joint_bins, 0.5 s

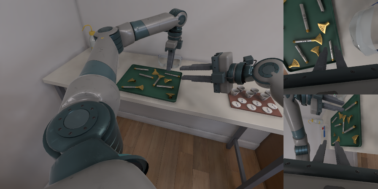R joints 81 -12 -75 74 -67 44 51, 474 431 165, -31 87 -38, 12 -36 -93, 30. L joints 94 72 -84 77 89 -99 133, 571 643 57, -1 0 -100, 79 61 0, 24. Torso joints 586. Camera 94 79 470, 35 67 -65, 89 -46 0

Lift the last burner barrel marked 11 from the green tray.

128 128 128 128 128 128 128 59 116 130 127 132 128 142 129 47 128
